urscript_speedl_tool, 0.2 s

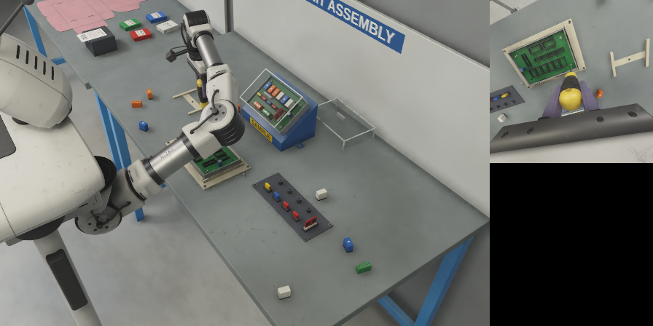R -140 852 1259, 1 100 0, -44 0 90, 31. Base. Camera 1044, -1 68 74, 100 1 0

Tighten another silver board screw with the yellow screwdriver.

speedl(in_tool([0.005, -0.007, 0.000, 0.00, -0.01, 2.26]), a=5)
rq_move(204)
set_base([0.000, 0.000, 0.00])
